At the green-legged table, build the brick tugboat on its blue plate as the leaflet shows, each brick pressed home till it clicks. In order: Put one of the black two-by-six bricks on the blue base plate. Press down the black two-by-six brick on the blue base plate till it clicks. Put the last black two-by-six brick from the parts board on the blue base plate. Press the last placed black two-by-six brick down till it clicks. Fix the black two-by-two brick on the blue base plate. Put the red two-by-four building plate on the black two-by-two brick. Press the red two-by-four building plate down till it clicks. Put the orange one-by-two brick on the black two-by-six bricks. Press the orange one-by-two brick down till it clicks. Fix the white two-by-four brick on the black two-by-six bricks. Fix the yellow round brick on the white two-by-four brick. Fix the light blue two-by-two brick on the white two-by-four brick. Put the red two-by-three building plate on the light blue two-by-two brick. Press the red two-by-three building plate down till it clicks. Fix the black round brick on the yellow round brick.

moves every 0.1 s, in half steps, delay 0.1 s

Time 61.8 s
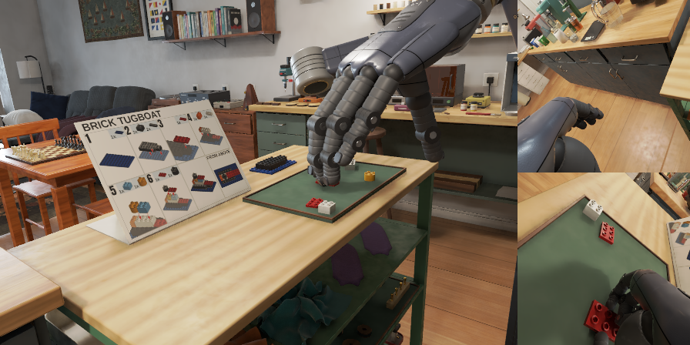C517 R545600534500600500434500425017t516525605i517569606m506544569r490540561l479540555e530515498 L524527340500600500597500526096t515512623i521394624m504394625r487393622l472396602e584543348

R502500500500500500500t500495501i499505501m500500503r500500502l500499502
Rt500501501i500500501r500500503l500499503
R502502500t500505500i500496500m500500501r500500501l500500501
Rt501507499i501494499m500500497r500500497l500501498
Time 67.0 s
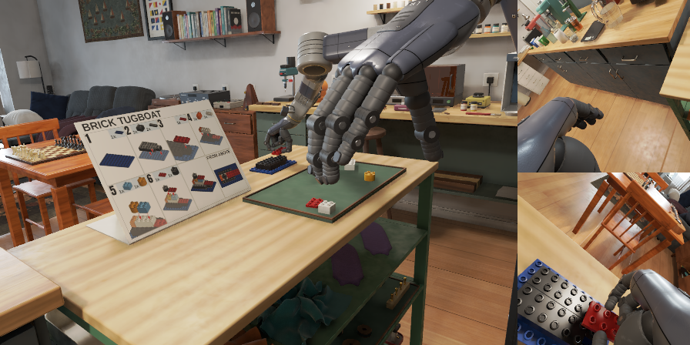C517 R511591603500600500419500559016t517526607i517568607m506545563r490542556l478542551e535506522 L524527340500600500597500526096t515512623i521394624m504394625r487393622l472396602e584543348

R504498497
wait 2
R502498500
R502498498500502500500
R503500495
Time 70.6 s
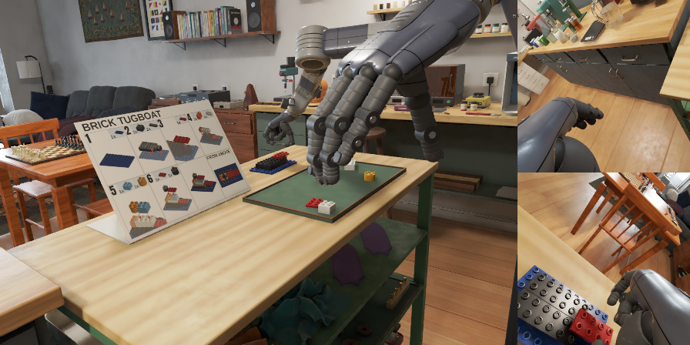C517 R512585602500600500419500559028t516517607i516577607m506544574r490540566l479539560e534502520 L524527340500600500597500526096t515512623i521394624m504394625r487393622l472396602e585543348

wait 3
Rt501500501i500501502m500500501
Rt502496508i500507510m499501511
Rt503487515i502518517m498510532
Rt497477515i505525513m499539546
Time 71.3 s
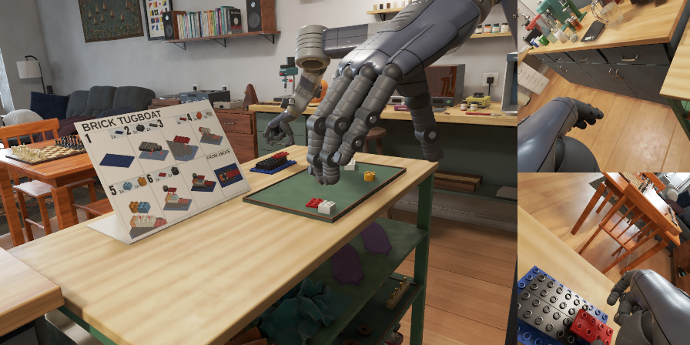C517 R512585602500600500419500559031t517516609i516579611m506543577r490540566l479539560e534501520 L524527340500600500597500526096t515512623i521394624m504394625r487393622l472396602e585543348

Rt498477508i507519506m501559537
Rm502544517
Ri503502500m502524502
Rt499497500m500511500
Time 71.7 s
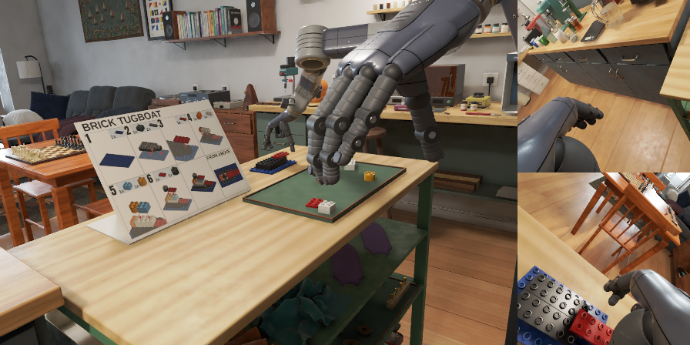C517 R512585602500600500419500559096t516490623i523604625m506598626r490540566l479539560e534501520 L524527340500600500597500526096t515512623i521394624m504394625r487393622l472396602e585543348

Rm500507500
hold
Rt500505502i500499501m500499500
R496500503t500513502i500491501m500490500
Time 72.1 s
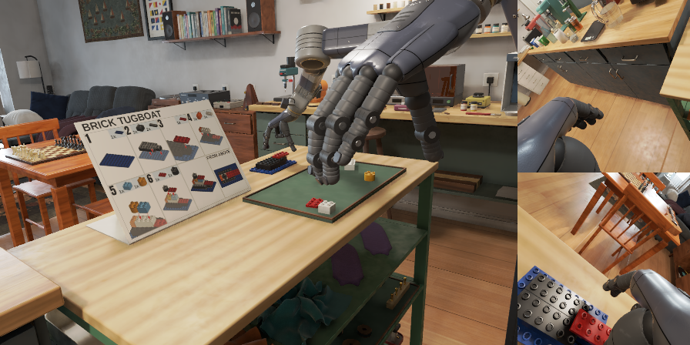C517 R512585602500600500419500559096t515487622i524606624m506606626r490540566l479539560e534501520 L524527340500600500597500526096t515512623i521394624m504394625r487393622l472396602e585543348

R487502508t500515502i500488501m500488500
R482502513t500511500i500488500m500489500
R480502515i500490500m500488500
R486500512i500489500m500488500
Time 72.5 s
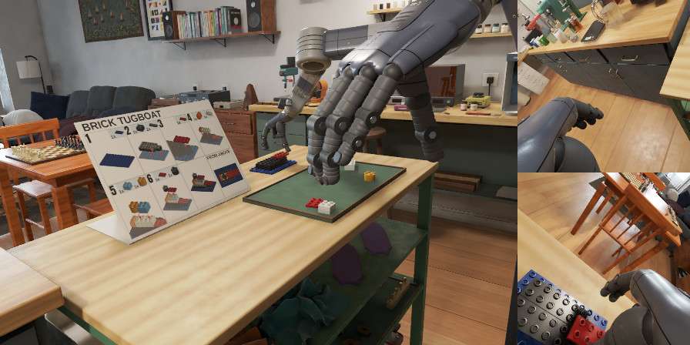C517 R509585604501600500419500559076t515502626i523593626m506594625r490540566l479539560e535503521 L524527340500600500597500526096t515512623i521394624m504394625r487393622l472396602e585543348

R491500507t500502498i500489500m500488500
R496506503t500510500i500489500m500489500
R500514500t500512500i500495500m500495500
R502520498t500506500i500499500m500499500
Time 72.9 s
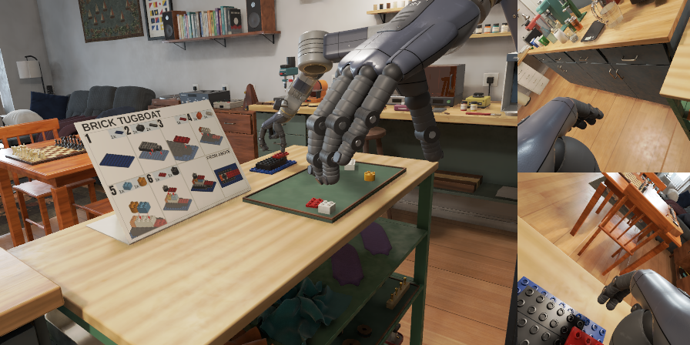C517 R506587606501600500419500559057t515507624i523580626m506580626r490540566l479539560e536505523 L524527340500600500597500526096t515512623i521394624m504394625r487393622l472396602e585543348

R502524498t500503499i500497499m500497499r500500499l500500499
R502530500t501503500m500496499r500500497l500500498e505516509
R504536499t501503500l500500497e507512507
R502538500i500499500r500500497e505520507
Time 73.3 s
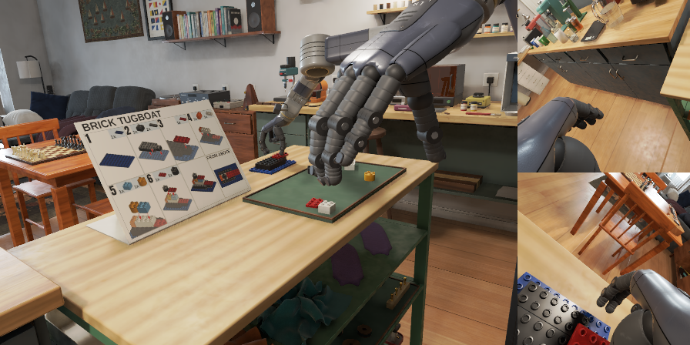C517 R506589606501600500419500559048t514512624i523575625m506575625r490540565l479539559e537507524 L524527339500600500597500526096t515512623i521394624m504394625r487393622l472396602e584543348

R502538500r500501497l501501498e504518501
R502528500
R502512502l500501499
R502494502501500504500
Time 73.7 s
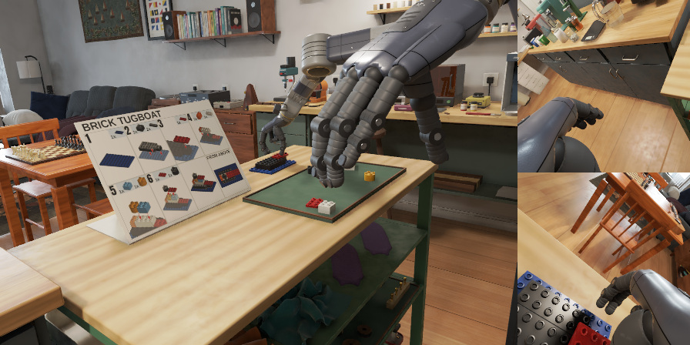C517 R506589605502600500420502559046t514513623i523574625m506574625r490541562l479540556e537507524 L525527339500600500597500526096t515512623i521394624m504394625r487393622l472396602e585543348

R500474500
R500470500
Rt500503500i500499500
Rt500502501i500501501m500502501r500500502l501499502
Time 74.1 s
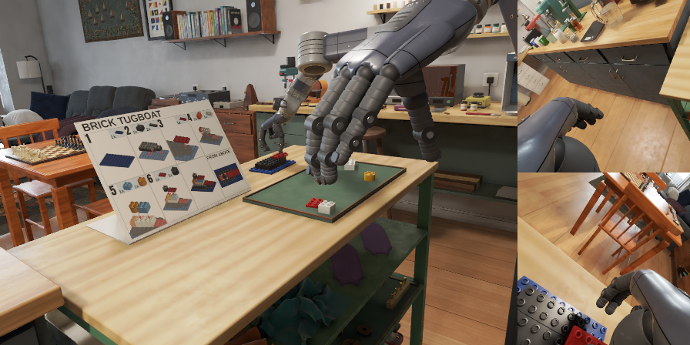C517 R506586606501600500420501560045t515514624i523574625m506574625r490541561l478540555e536505523 L524527340500600500597500526096t515512623i521394624m504394625r487393622l472396602e585543348

R504498497t500503500i500500501m500500501r500499505l501499504
Ri500501500m500501500
Rt500502500r500500502l500500502
Rm500501500r500500501l500500501
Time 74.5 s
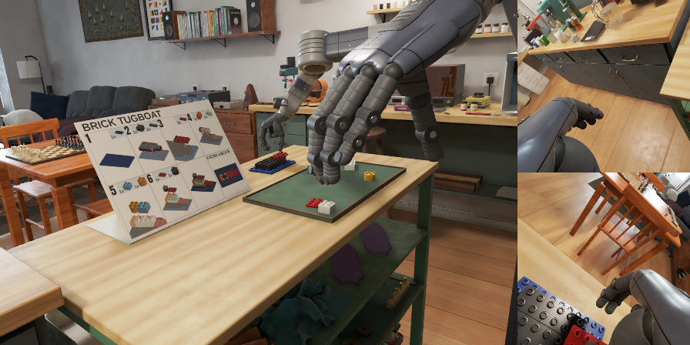C517 R506585606500600500420500559042t515517624i523575626m506575625r490540565l479539559e535504522 L524527340500600500597500526096t515512623i521394624m504394625r487393622l472396602e585543348

R498498502
R493500505
R493508505
R498516502e505506505
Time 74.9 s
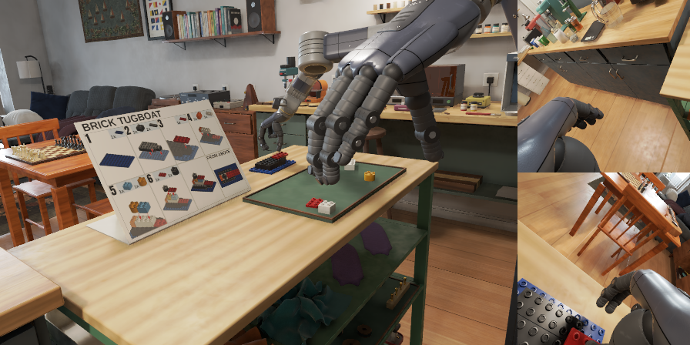C517 R505586606500600500420500559042t515518624i523575625m506576625r490540566l479539560e536505523 L524527340500600500597500526096t515512623i521394624m504394625r487393622l472396602e585543348

R502522500
R502526498
R504532497
R504542497
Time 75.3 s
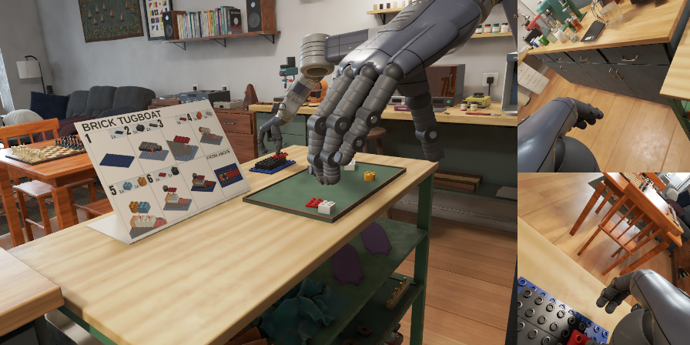C517 R504589607500600500420500560042t515518624i523575625m506576625r490540566l479539560e537507525 L524527340500600500597500526096t515512623i521394624m504394625r487393622l472396602e584543348

R504546499
hold
R502532502
R502514502t502498502
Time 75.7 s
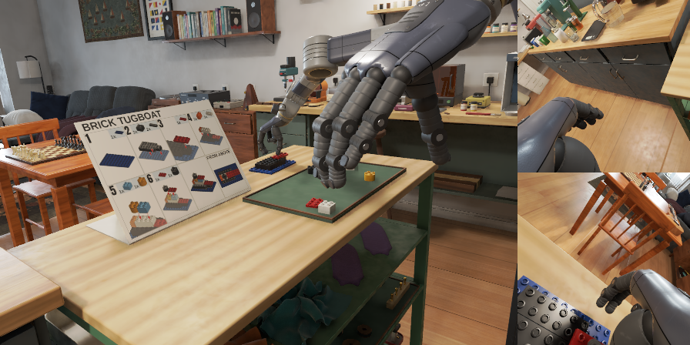C517 R505589606501600500420500560040t514520623i523575625m506576625r490540566l479539560e538508525 L525527338500600501597500526096t515512623i521394624m504394625r487393622l472396602e585543348

R502494502t502497502e493486495
R504476501t502497502e493476495
R504472499t502497501
R504480497t500499500
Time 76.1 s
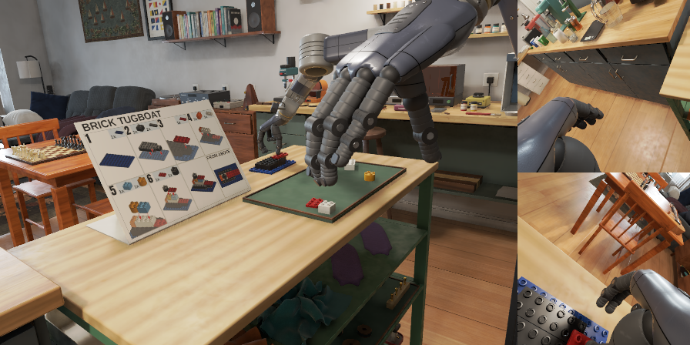C517 R505588607501600499420501560042t515518625i523575625m506576625r490540566l479539560e536505524 L524527340500600500597500526096t515512623i521394624m504394625r487393622l472396602e584543348

Rt499501499
hold
hold
hold
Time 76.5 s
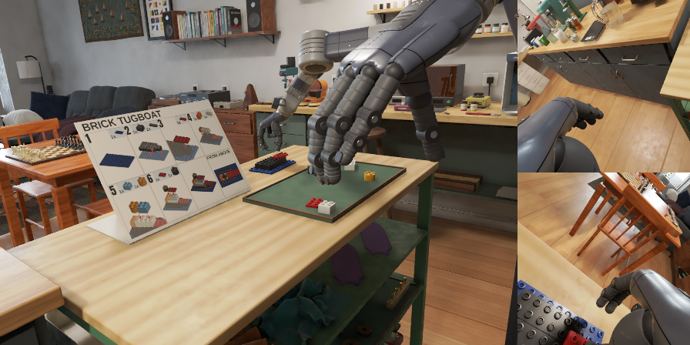C517 R505585607500600500420500559042t515518625i523575625m506576625r490540566l479539560e536504524 L524527340500600500597500526096t515512623i521394624m504394625r487393622l472396602e584543348

R511490492t500502500i500499500m500498500
R526482484500502500500t500503500
R541474474500506500500t500505499i500498500m500498499r500500498l500500498
R554470466500508500500t500501500i501500500m500499500r500500499l501500500
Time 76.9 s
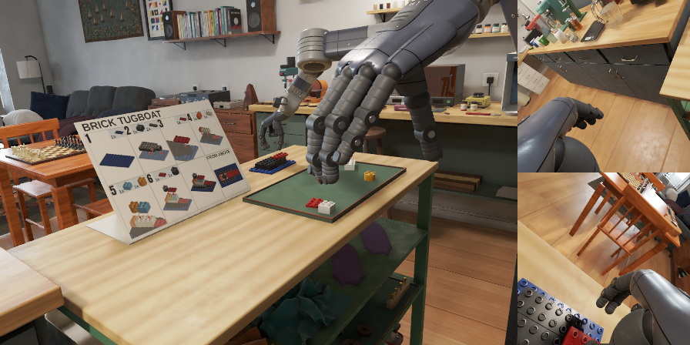C517 R507584605500600500420500560040t515519624i523575625m506574625r490540566l479539560e535502522 L524527340500600500597500526096t515512623i521394624m504394625r487393622l472396602e584543348

R567472458500510500500t500503500i500498500m500498500r500500498l500500499e482464462
R576478453500512500500t500500501r500500501l500500501e487464464 Le502498500
R580486450498512500500t500503500r500501500l500501500e489474467
R582496450498512500500t500499500r500500501l500500501e489486467
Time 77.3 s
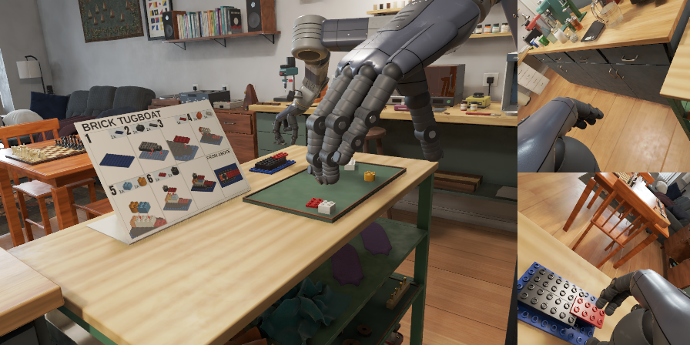C517 R521578597500600501425499566035t515522624i524573625m506572625r490540565l479539559e531495513 L524527340500600500597500526096t515512623i521394624m504394625r487393622l472396602e585543348

R581504448500512500500e492494473
R580510450500512498500e495502480
R572516455498510498500e496508488
R561516463498506500500e497514494
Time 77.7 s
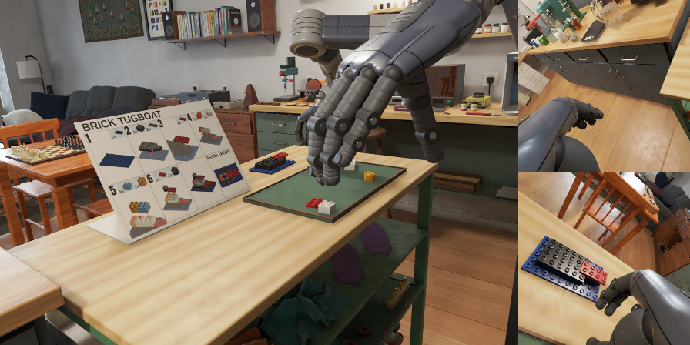C517 R539579585500600501432499573035t515522624i523572625m506572625r490540566l478539560e530493508 L524527340500600500597500526096t515512623i521394624m504394625r487393622l472396602e585543348

R546516471498504500500e500516500
R532514481e500510502
R517506491
hold
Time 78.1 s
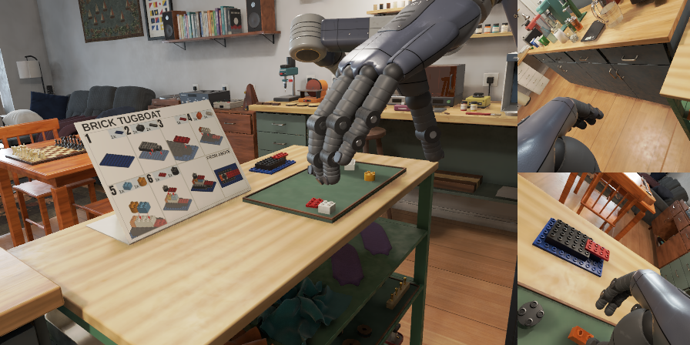C517 R549582579500600500434500575035t515521624i523572625m506572625r490540566l478539560e529496508 L524527340500600500597500526096t515512623i521394624m504394625r487393622l472396602e585543348

hold
hold
hold
R502510500
R504524499
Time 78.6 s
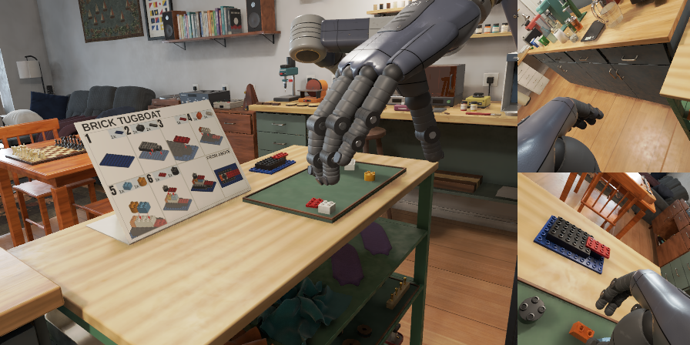C517 R549582579500600500434500575035t515521624i523572625m506572625r490540566l478539560e529496508 L524527340500600500597500526096t515512623i521394624m504394625r487393622l472396602e585543348

R506538499
R504544499e503532504
R504538499e503522506
R504526497
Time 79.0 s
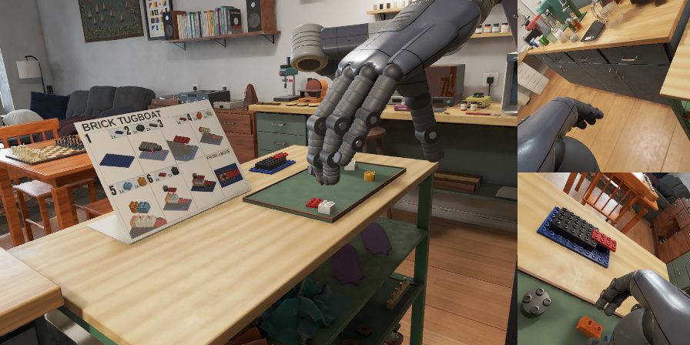C517 R550590579500600500434500575035t515521624i523572625m506572625r490540566l478539560e530502509 L524527340500600500597500526096t515512623i521394624m504394625r487393622l472396602e585543348

R502512498
hold
hold
hold
